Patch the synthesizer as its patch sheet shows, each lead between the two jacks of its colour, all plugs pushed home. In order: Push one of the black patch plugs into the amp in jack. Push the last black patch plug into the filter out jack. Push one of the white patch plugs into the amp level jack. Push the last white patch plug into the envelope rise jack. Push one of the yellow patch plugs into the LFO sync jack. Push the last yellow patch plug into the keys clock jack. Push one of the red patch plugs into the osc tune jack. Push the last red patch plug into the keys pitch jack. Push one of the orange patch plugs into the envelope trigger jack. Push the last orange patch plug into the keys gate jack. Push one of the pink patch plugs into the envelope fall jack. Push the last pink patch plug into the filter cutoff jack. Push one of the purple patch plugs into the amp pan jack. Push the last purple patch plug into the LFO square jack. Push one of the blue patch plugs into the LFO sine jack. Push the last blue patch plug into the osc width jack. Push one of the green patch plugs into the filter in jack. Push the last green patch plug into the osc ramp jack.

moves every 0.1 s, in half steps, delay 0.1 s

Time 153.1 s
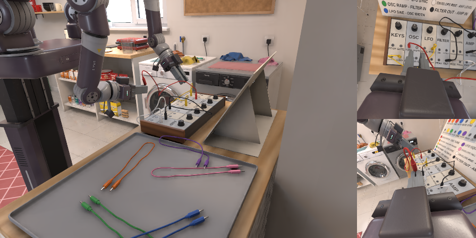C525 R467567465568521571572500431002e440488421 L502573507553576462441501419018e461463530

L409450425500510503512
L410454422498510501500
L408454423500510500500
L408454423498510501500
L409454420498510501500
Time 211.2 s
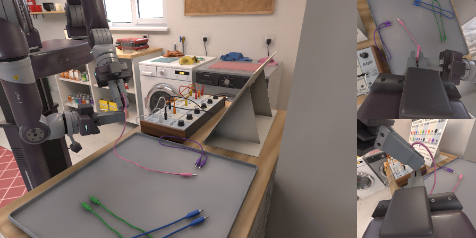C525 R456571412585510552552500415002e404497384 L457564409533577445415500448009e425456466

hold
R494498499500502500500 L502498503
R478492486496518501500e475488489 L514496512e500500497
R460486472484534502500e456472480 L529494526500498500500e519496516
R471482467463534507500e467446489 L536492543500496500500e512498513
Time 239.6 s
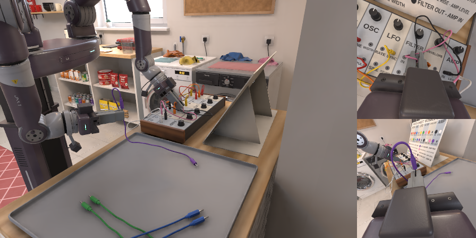C525 R456571412585510552552500415002e408497377 L500591473561576478466500406010e457478490

R498500501
R497500502
R497500502
hold
R498500501
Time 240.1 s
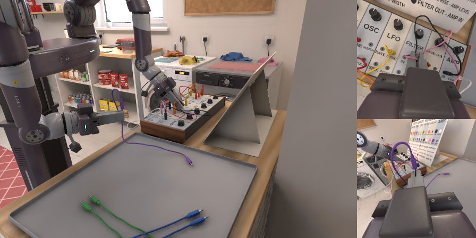C525 R456571412585510552552500415002e408497377 L500591473561576478467500406010e457478490

hold
hold
hold
hold
hold
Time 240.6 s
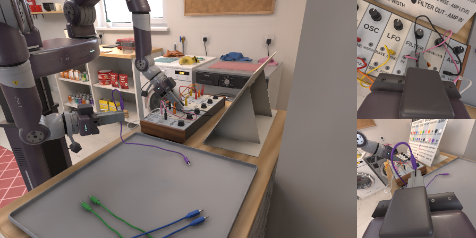C525 R456571412585510552552500415002e408497377 L500591473561576478467500406010e457478490

L496502498
L496510498
L496512498
L497510500
L497504500
L497500500498500501510
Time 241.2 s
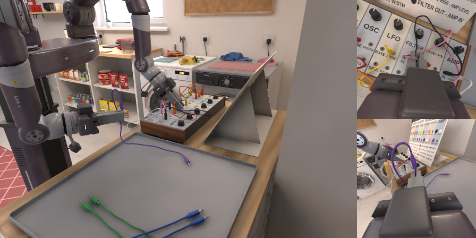C525 R456571412585510552552500415002e408497377 L500592473562576478467500406010e457479489

L497498500500500500508
hold
hold
hold
hold
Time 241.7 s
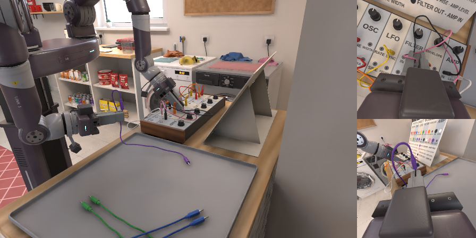C525 R456571412585510552552500415002e408497377 L500592473562576478467500406018e457479489

L495494503
L477472509
L455448513500502500500
L435426505500510500500
L423420489500518500500
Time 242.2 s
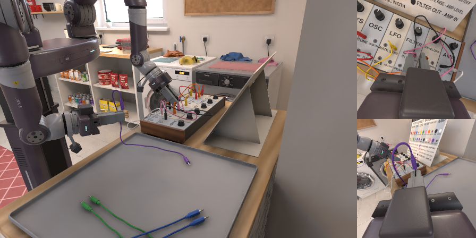C525 R456572412585510552552500415002e408497377 L494585474561576478465500406018e455473490

L423426457500524500500
L428440426498528501500
L434452407498534501500
L435458399501536502512
L435460396501538502500
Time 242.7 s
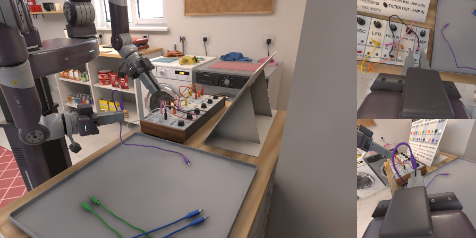C525 R456571412585510552552500415002e408497377 L476568458554576464444500417018e441456485

L435458396498538501500
L435460396498538501500
L435460396498536501500
L439464394498532501500
L447466395498528501500
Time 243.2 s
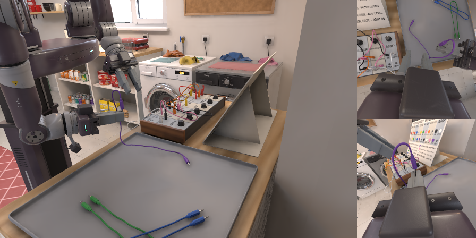C525 R456571412585510552552500415002e408497377 L460559432540576449421500438030e427448478

L464478415500518500500
L480490441500510500500
L491496470
L496498491498502501500
hold
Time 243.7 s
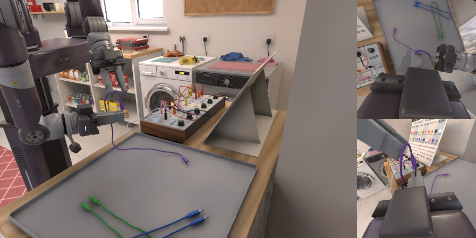C525 R456571412585510552552500415002e408497377 L453556415534577446415500447030e420448473

hold
hold
hold
hold
hold
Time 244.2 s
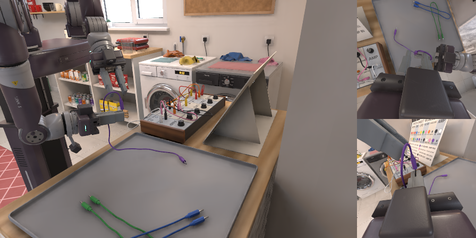C525 R456571412585510552552500415002e408497377 L453556415534576445415500448030e420448473

hold
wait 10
L500500500500500500495
L510520486
L519540472
L519538474
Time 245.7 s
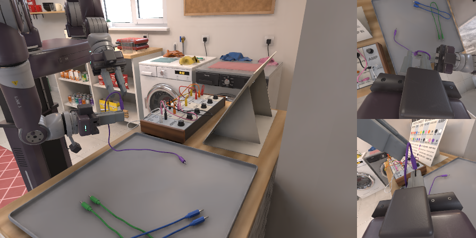C525 R456571412585510552552500415002e408497377 L454557414534577445415500448025e421450471

L511522485
L505508497
L500502503500500500475
hold
hold
